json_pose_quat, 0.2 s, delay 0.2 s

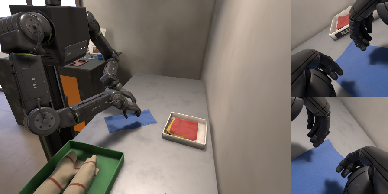R 378 14 861, -1 16 -99, 74 66 10, 45, tips 13 11 104, 17 68 105, 3 68 105, -11 69 102, -23 71 92. L 338 97 862, 12 -12 -99, -98 -17 -10, 46, tips 13 -10 105, 17 -68 106, 3 -69 106, -10 -69 102, -23 -71 92. Base. Camera 574 -713 1383, -14 87 -48, 98 17 3
{"right": {"position": [0.378, 0.014, 0.861], "rotation": [0.039, -0.406, -0.910, -0.072], "gripper": 0.045, "thumb": [0.013, 0.011, 0.104], "index": [0.017, 0.068, 0.105], "middle": [0.003, 0.068, 0.105], "ring": [-0.011, 0.069, 0.102], "little": [-0.023, 0.071, 0.092]}, "left": {"position": [0.338, 0.097, 0.862], "rotation": [0.006, 0.759, -0.645, 0.083], "gripper": 0.046, "thumb": [0.013, -0.010, 0.105], "index": [0.017, -0.068, 0.106], "middle": [0.003, -0.069, 0.106], "ring": [-0.010, -0.069, 0.102], "little": [-0.023, -0.071, 0.092]}, "base": [0.000, 0.000, 0.000]}

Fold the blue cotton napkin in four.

{"right": {"rotation": [0.039, -0.406, -0.910, -0.071], "thumb": [0.013, 0.010, 0.104]}, "left": {"position": [0.338, 0.098, 0.862], "rotation": [0.007, 0.759, -0.645, 0.084], "index": [0.017, -0.068, 0.105], "ring": [-0.010, -0.070, 0.102]}, "base": [0.012, -0.043, 0.076]}
